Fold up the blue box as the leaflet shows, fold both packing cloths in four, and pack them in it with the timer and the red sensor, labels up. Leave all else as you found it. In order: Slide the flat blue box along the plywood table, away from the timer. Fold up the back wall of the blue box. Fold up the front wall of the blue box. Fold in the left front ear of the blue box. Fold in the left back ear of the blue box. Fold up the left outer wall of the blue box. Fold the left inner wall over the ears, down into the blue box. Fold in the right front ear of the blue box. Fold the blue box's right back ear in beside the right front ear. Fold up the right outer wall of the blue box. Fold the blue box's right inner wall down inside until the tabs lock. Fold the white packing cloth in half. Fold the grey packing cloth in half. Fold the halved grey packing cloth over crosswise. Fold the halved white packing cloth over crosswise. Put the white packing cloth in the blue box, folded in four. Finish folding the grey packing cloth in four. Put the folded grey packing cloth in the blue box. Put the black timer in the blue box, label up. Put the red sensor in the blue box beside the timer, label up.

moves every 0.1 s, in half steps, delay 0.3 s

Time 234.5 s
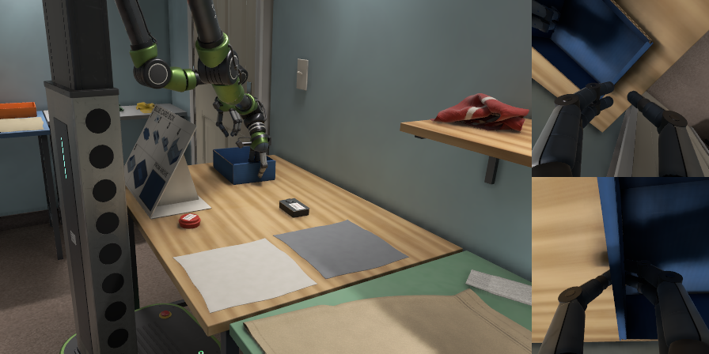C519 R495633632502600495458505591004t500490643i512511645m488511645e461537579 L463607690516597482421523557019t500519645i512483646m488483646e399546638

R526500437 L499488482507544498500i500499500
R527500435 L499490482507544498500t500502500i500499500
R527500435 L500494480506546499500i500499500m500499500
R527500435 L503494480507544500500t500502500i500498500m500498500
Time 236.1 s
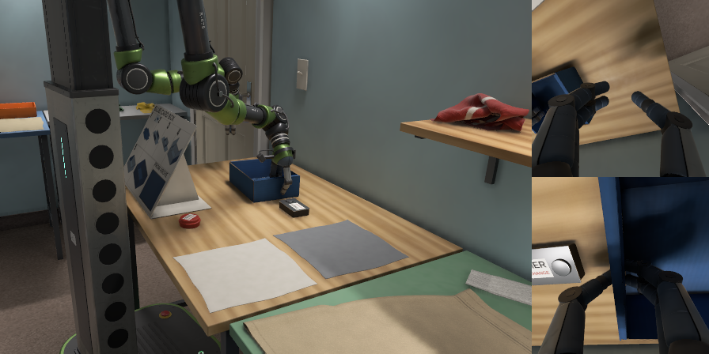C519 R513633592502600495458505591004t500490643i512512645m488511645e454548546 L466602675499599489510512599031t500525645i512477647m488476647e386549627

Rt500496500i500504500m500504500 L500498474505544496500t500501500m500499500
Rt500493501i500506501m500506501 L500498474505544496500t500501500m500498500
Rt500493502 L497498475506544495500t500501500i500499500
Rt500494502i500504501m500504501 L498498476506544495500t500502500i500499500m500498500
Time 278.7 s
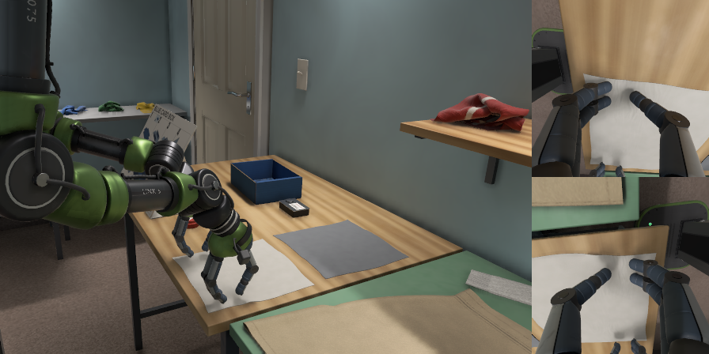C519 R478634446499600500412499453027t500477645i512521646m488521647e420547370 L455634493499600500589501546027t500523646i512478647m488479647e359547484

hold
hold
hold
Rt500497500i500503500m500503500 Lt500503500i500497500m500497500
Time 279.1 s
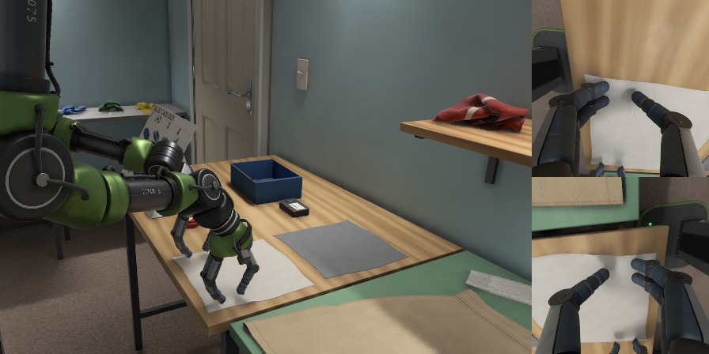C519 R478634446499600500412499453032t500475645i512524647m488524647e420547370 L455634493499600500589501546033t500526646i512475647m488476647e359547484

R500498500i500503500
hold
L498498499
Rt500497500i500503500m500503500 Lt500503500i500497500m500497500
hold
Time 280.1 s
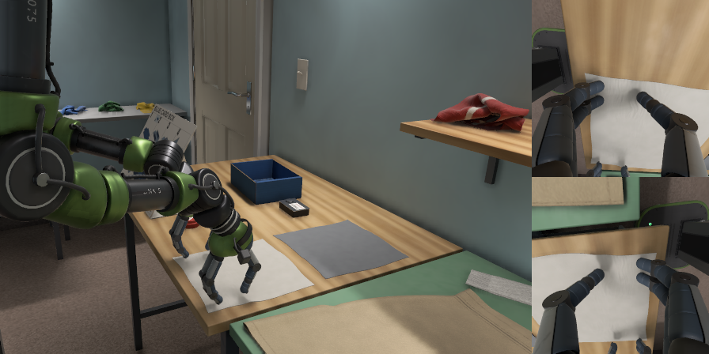C519 R478634447499600500412499453045t500468645i512530647m488530647e420547370 L455634493499600500589501546046t500532646i512469647m488469647e359547484

hold
Rt500497500i500504500m500503500 L498498499t500503500i500497500m500497500
Rt500497500i500503500
L499498497
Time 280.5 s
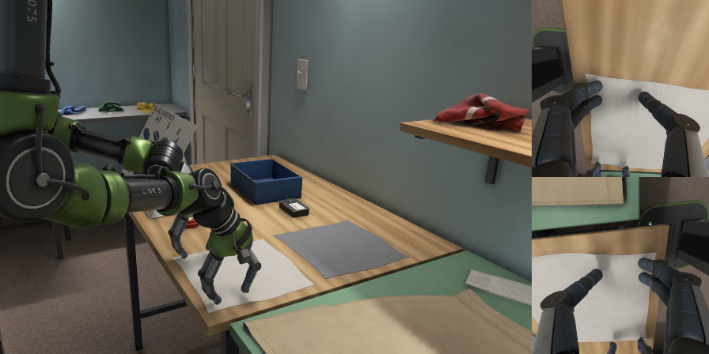C519 R478634447499600500412499453051t500466645i512533647m488534647e420547370 L455634493499600500589501546051t500535646i512467647m488467647e359547484

Ri500501500
Rt500497500i500503500m500503500 Lt500503500i500496500m500497500
Rt500497500
hold
hold
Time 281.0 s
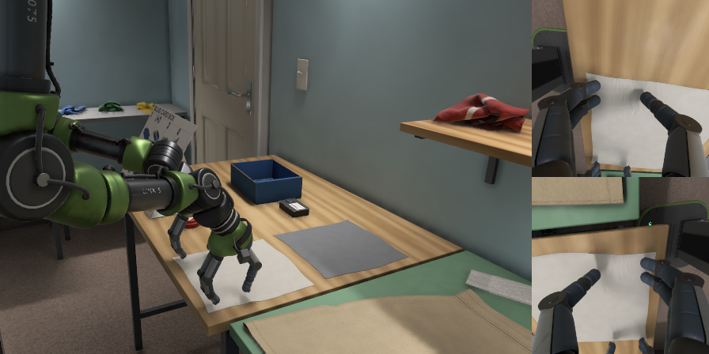C519 R478634447499600500412499453056t500463645i512536647m488536647e420547370 L455634493499600500589501546056t500537646i512464647m488464647e359547484

Ri500501500
R498500499 L498500499
R498502499 L498504499
R498506499 L498506499
R498510499 L498508499
R498512499 L498510499
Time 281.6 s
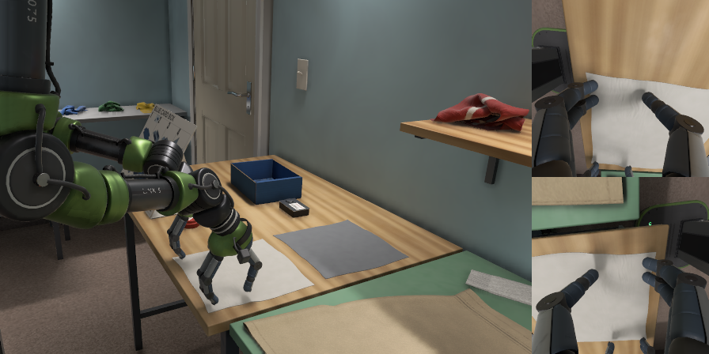C519 R478634447499600500412499453061t500460645i512539647m488538647e420547370 L455634493499600500589501546061t500540646i512461647m488462647e359547484

R500510500 L498510499
R500510500 L500510500
R500508500 L500508500
L500506500
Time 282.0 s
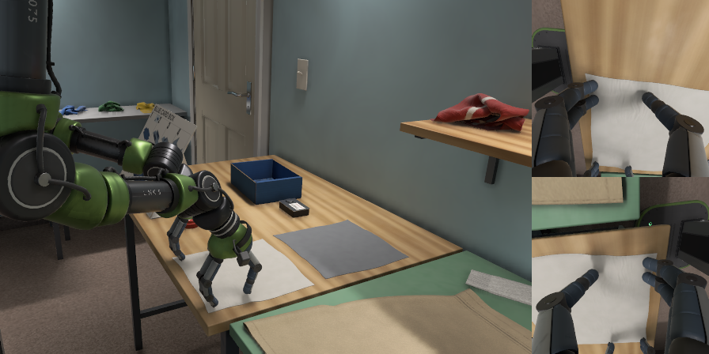C519 R478636447499600500412499453061t500460645i512539647m488538647e421547371 L454636493499600500589501546061t500540646i512461647m488462647e360547484

hold
hold
R498504499501500498500 Li500501499m500499499
R498504499502500496500t500499500
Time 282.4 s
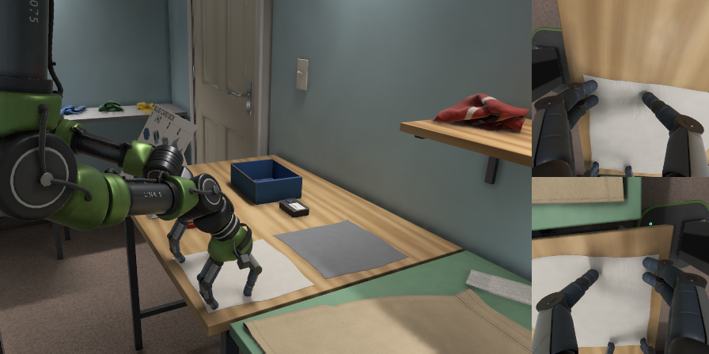C519 R478637447499600500412499453061t500460645i512539646m488539647e421547371 L455637493499600500589501546061t500540646i512461647m488461647e360547484

Lt500501500
Rm500501500 L498502499
hold
hold
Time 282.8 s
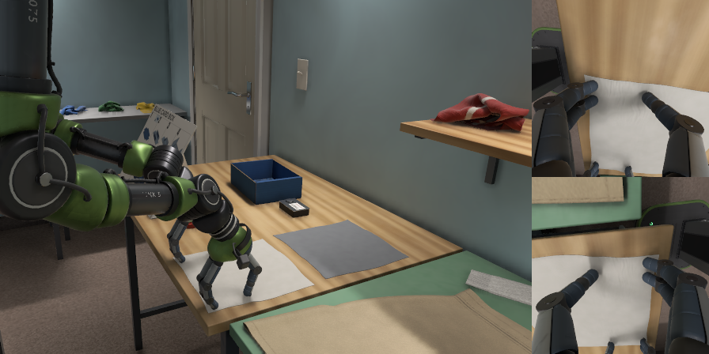C519 R478637447500600501412500453062t500460645i512539646m488539647e421547371 L455637493499600500589500546061t500540646i512461646m488461646e360547484

Lt500499500m500500501
Rt500505500i500496500m500496500 Lt500495499i500504500m500504500
Rt500511499i500492500m500492500 Lt500490499i500507500m500507500
Rt500514498i500489499m500489499 Lt500488498i500509499m500509499
Lt500492499
Rt500505500i500493500m500493500 Lt500496500i500505500m500505500
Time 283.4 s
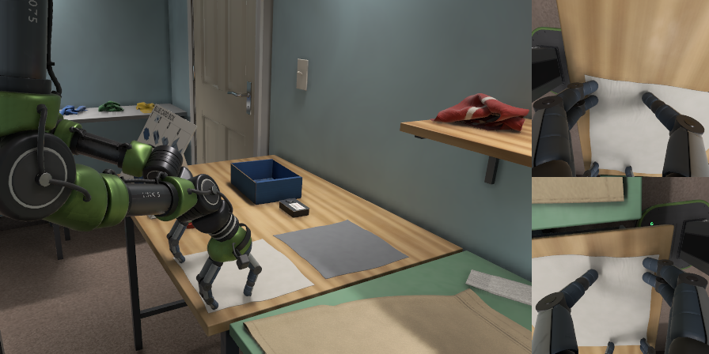C519 R478637447500600501412500453059t500462645i512538646m488538646e421547371 L455637492499600500589500546057t500537645i512463646m488463646e360547484

Lm500503501
Rt500500501 Lt500500501
Rt500499501i500499501m500499501 Lt500501501
Rt500495501i500503501m500503501 Lt500504501i500497501m500498501
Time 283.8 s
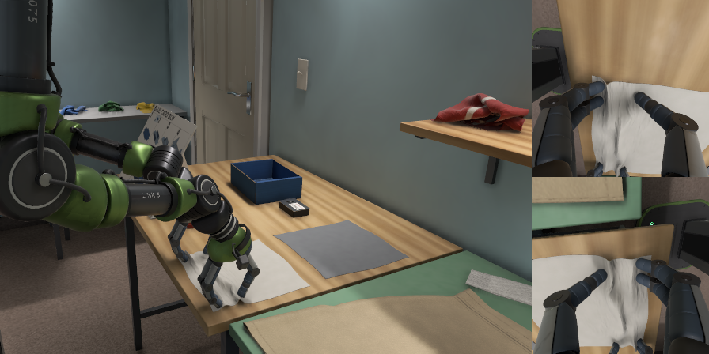C519 R478637447500600501412501453037t500474644i512528645m488528646e421547371 L455637492499600500589501546040t500528644i512471646m488470646e360547484

Rt500492501i500507501m500507501 Lt500507501i500494501m500495501
Rt500491501i500508501m500508501 Lt500508500i500494500m500494500
R498504499t500494500i500509501m500509501 Lt500507500i500494500m500494500
Ri500508501m500508501 Lt500505500m500494500
Ri500507501m500507501 Lt500504500i500496500
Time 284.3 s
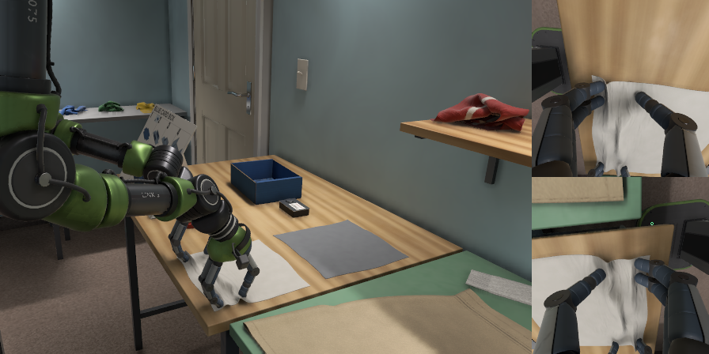C519 R478637447500600501412501453046t500467646i512530646m488530646e421547371 L455637493499600500589501546048t500533645i512468646m488468647e360547484

Ri500506501m500506500
Rt500503500i500499500m500499500 Lt500497500i500502500m500502500
Rt500507499i500494499m500494499 Lt500489498i500509499m500508499
Rt500511498i500491499m500490499 Lt500480496i500515498m500515498
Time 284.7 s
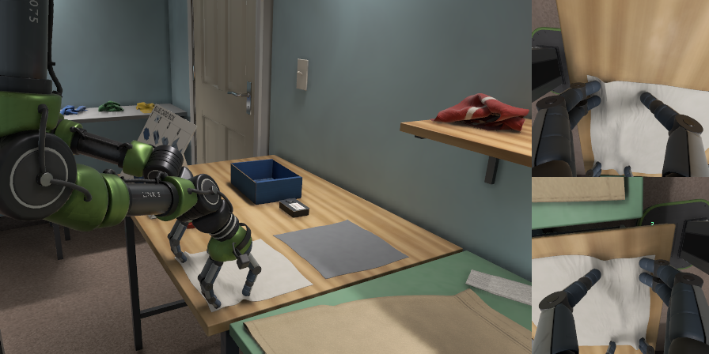C519 R478637447500600501412501453054t500464645i512535646m488535647e421547371 L455637493499600500589501546057t500538645i512464646m488464646e360547484

Rt500511498i500490499m500489499 Lt500479495i500517497m500517497
Rt500509498i500491499m500491499 Lt500486497m500513498
Rt500504500i500495500m500494500 Lt500513504i500492502m500491502
Rt500501501 Lt500517505
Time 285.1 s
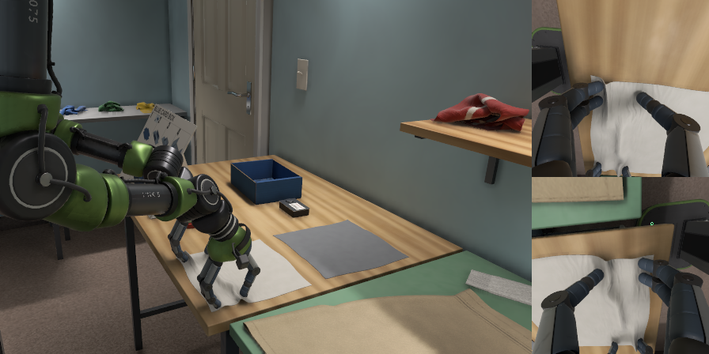C519 R478637447500600501412501453037t500474644i512528645m488528645e421547371 L454637492499600500589501546026t500520642i512477644m488477644e360548484

Rt500498501i500499501m500499501 Lm500489502
Rt500498501i500500501 Lt500507501i500494501m500494501
Lt500505501m500496501
R500500500 L500500500t500504501
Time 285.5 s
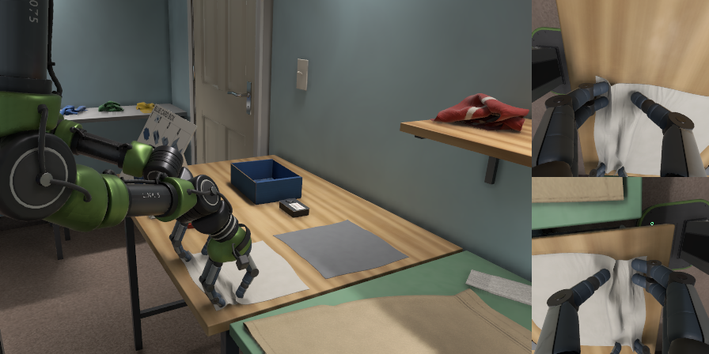C519 R478637447500600501412501453029t500477644i512523645m488523645e421547371 L455637493499600500589501546040t500529645i512472646m488471646e360547484

Lt500504500
Lt500503500
Li500501500m500498500
hold
hold
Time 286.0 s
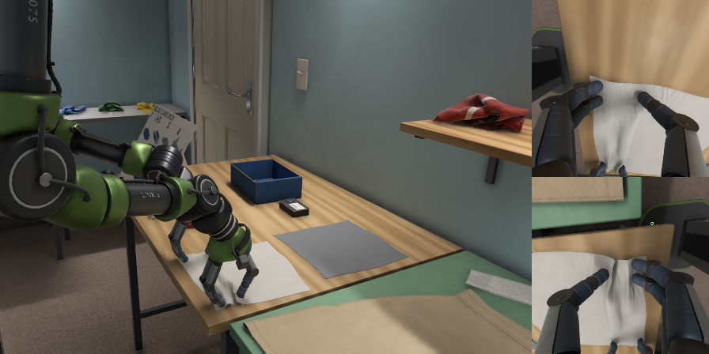C519 R478637447501600501412501453030t500476645i512523646m488523646e421547371 L455637492499600500589501546049t500534645i512468647m488468647e360547484

R498504499499500502500i500500501 L498502499
R499506502t500499501m500501501 L500506500501500498500t500500501
Ri500501501m500502501
Ri500502501 Lt500499500m500499500
Ri500501501m500501501 Lt500497500i500503500m500503500
Rt500505499i500497500m500496500 Lt500491498i500506499m500506499
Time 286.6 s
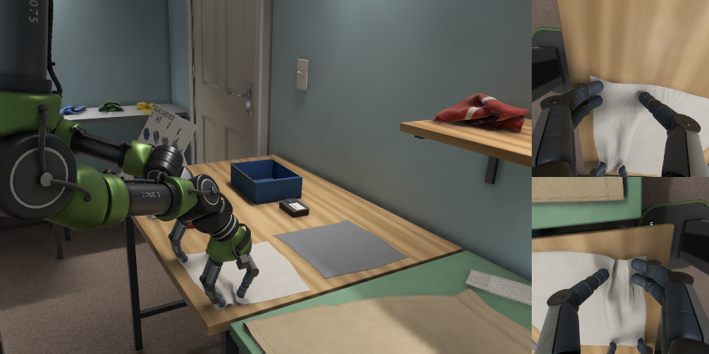C519 R478637447500600500412500453030t500476645i512523646m488523646e421547371 L455637493500600500589500546049t500534646i512468647m488467647e360547484

Rt500510497i500492498m500492498 Lt500483495i500513497m500513497
R498506499t500513495i500490497m500489497 Lt500478493i500517496m500517496
Rt500509497i500492498m500493498 Lt500487496i500512498m500511498
Rt500502500i500498500m500498500 L500500500t500497500i500505500m500505500
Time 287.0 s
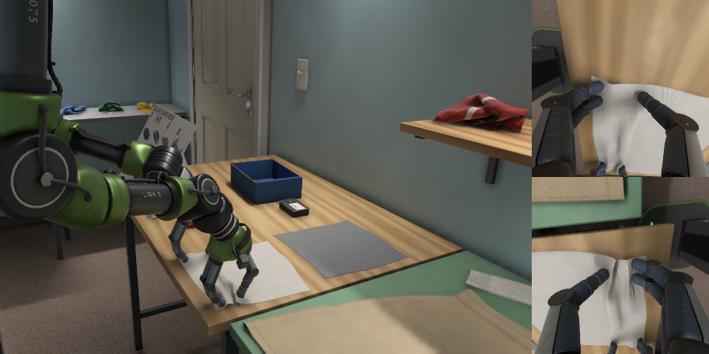C519 R478637447500600500412500453027t500478645i512522646m488522646e421547371 L455637492500600500589500546040t500529645i512472646m488471646e360547484

Rt500497503i500501502m500501502 Lt500503503i500501502m500501502
Lt500504503i500499502m500499502
Lt500506503i500495502m500496502
Lt500510503i500490502m500492502
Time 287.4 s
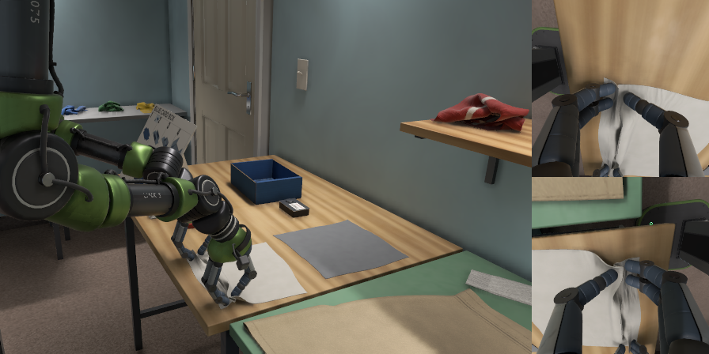C519 R478638447500600500412500453010t500487642i512514644m488514644e421547371 L455638493500600500589500546012t500514641i512485644m488483644e360548484

Rt500498501m500502501 Lt500510502i500489502m500491502
Ri500502501 Lt500510502i500490502m500491502
Rt500497501 Lt500508501i500492501m500492501
Rm500503501 Lt500506501i500493501m500493501
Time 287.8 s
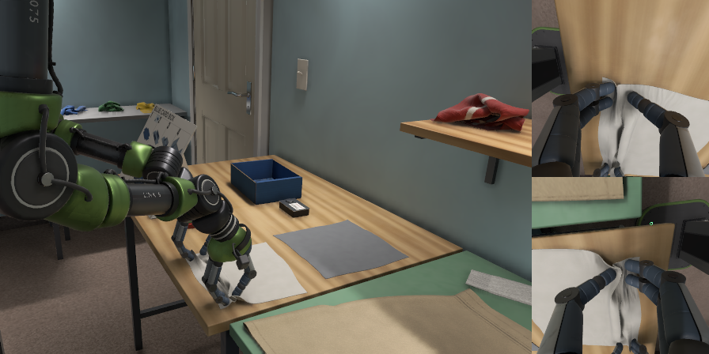C519 R478637447500600500412500453011t500486644i512514645m488514645e421547371 L455637493500600500589500546027t500523645i512479646m488479646e360547484

Ri500503501 Li500494501m500494501
Rt500500501i500500501m500500501 Lt500497500i500501500m500501500
Rt500503500i500499500m500498500 Lt500487497i500510498m500510498
Ri500498500 Lt500479493i500517496m500517496
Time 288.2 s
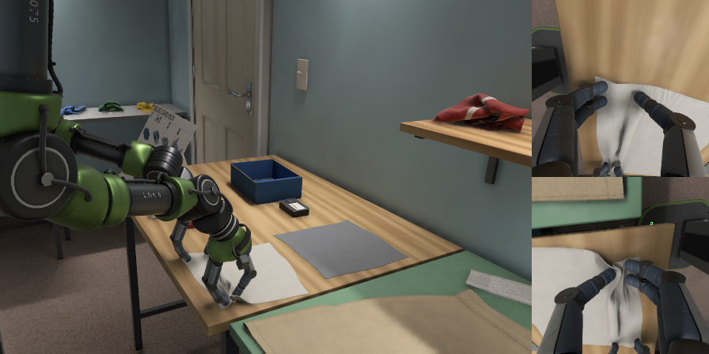C519 R478637447500600500412500453012t500485644i512514645m488514645e421547371 L455637493500600500589500546039t500529645i512473646m488473646e360547484

Lt500478491i500519494m500518494
Rt500500501 Lt500488496i500512497m500511497
Rt500499501i500501501m500501501 Lt500515506i500489504m500489504
Ri500500501m500500501 Lt500518508i500486505m500487505
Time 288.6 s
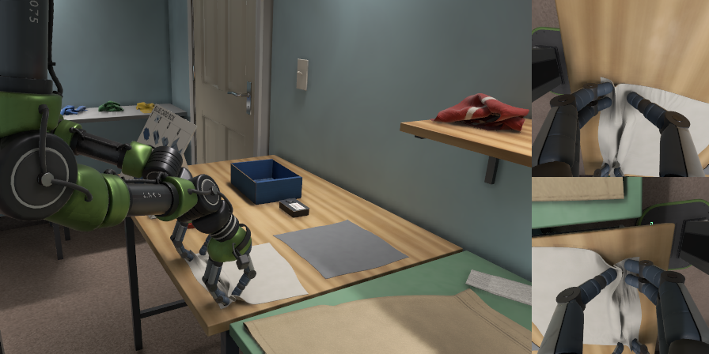C519 R478637447500600500412500453008t500487644i512513645m488513645e421547371 L455638493500600500589500546001t500508638i512490642m488489642e360548484

Rt500503499i500497500m500497500 Lm500490504
Rt500505498i500496499m500496499 Lm500494502
Li500496502
Rt500508497i500494498m500494498 Lt500498500i500501500m500501500
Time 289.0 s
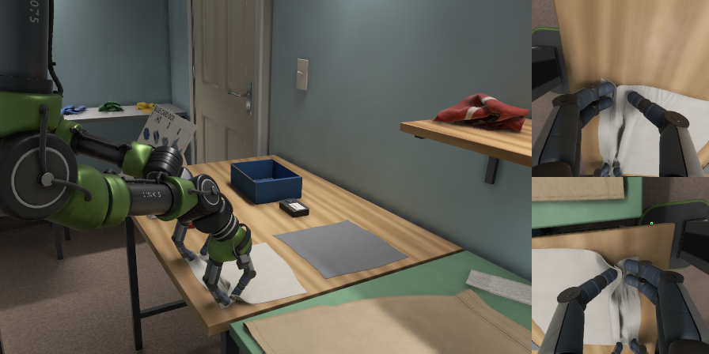C519 R478637447500600501412500453007t500487644i512512645m488512645e421547371 L455637493500600501589500546024t500521645i512480646m488480646e360547484

Rt500512494i500490496m500490496 Lt500489497i500508498m500508498
Rt500512494m500490496 Lt500482492i500514495m500514495
Rt500510495i500492497 Lt500482492i500515495m500514495
Rt500509496 Lt500491497i500508498m500508498
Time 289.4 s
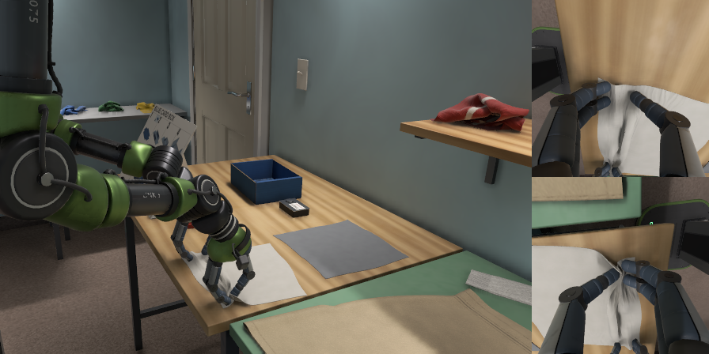C519 R478637447500600500412500453000t500492642i512509644m488509645e421547371 L455637493500600501589500546021t500519645i512480646m488481646e360547484

Rm500492497 Lt500501502i500501501m500500501
Rt500514493i500488495m500488495 Lm500500501
Rt500515492i500487495m500487494 Lt500503502i500499501m500500501
Rt500516492m500486494 Lt500498500i500503500m500503500
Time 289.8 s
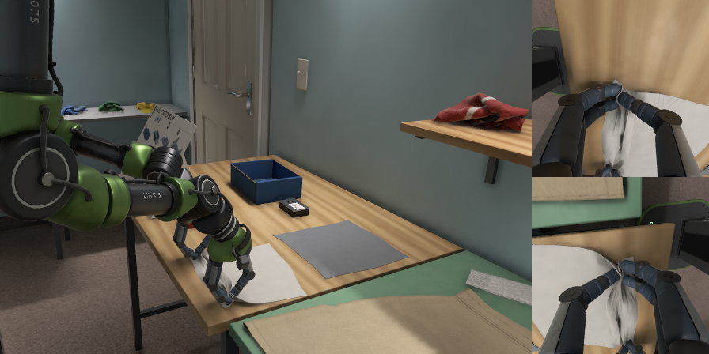C519 R478638447500600500412500453000t500492642i512509644m488509644e421547371 L455638493500600500589500546000t500506640i512491643m488491643e360548484

Lt500495499i500505499m500505499
Lt500488495i500510497m500510497
Ri500487494 Lt500487493i500511495m500511495
Lt500486493i500512495m500512495
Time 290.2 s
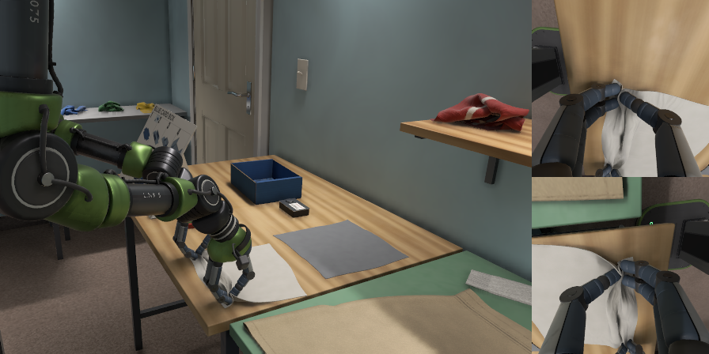C519 R478637447500600500412500453000t500493642i512508644m488508644e421547371 L455638493500600500589500546000t500506641i512493644m488493644e360547484

Lt500486493m500512495
hold
Lt500485492m500513494
Li500512494
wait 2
R502486501 L500482500
R504470502 L501462503
R504456505 L503446504
R504452505t500515492 L503442504
R504450505 L504442505
